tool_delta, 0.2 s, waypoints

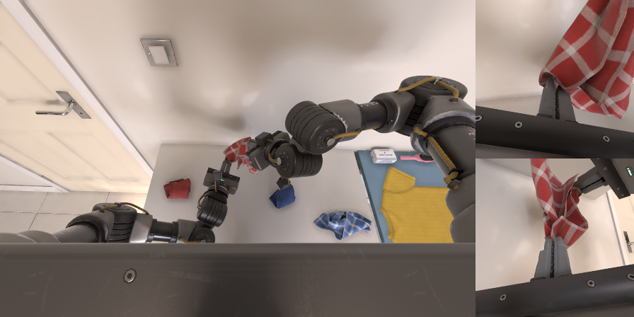R 45 515 347, -39 66 64, -81 10 -59, 2. L -35 658 374, 20 18 96, 95 21 -24, 2. Base. Head 0 60. Camera 1619, 0 87 50, 100 0 0

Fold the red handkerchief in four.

R509503503500504490498 L506489491494496512503
